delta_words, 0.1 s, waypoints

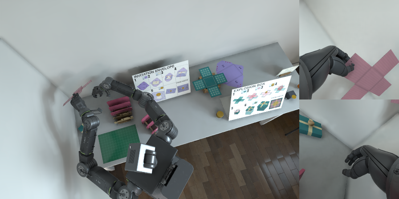R -477 1453 600, -12 99 -3, -98 -13 -13, 18, tips 12 24 105, 20 55 105, 5 55 105, -9 34 55, -18 33 50. L -492 1107 462, -50 53 68, 31 85 -43, 0, tips 13 -36 103, 20 -44 105, 5 -41 105, -9 -36 47, -18 -36 42. Base. Camera 1556, -5 93 36, 100 5 0

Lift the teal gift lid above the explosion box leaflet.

R left 54 down 1 near 38 tipaway 1 open 23t500488500i500511500m500511500r500500500l500500500 L down 1 tipaway 0t501473485i496515492m498516489r501501501l500500500 B500500500
